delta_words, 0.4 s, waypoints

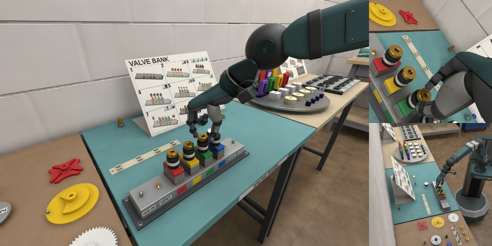R 42 238 377, 0 100 0, -87 0 50, 15, tips 14 25 125, 16 66 126, 6 45 69. Base. Camera 360, -1 47 88, 100 2 0

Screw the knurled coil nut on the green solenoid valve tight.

R right 0 close 12t486509499i514492499m500500499 B499500500
